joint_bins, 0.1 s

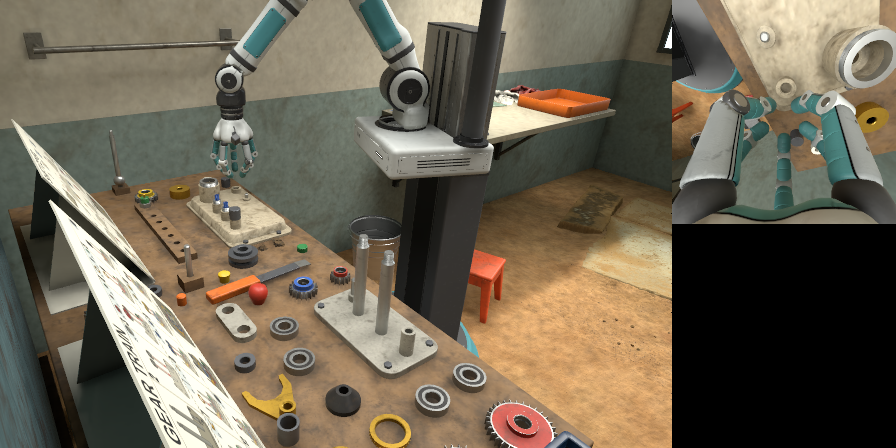R joints 7 24 117 0 39 47, 523 -51 84, 0 0 -100, 59 -81 -1, 39, tips 0 -28 147, 26 -9 146, 16 22 146, -16 22 147, -27 -8 147. Torso joints 652. Base. Camera 588 1257 572, -24 -86 -45, -97 25 4

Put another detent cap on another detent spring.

135 132 125 128 127 100 64 128 128 128 128 128 128 128 128 128 128 128 128 128 128 128 128 128 128 128
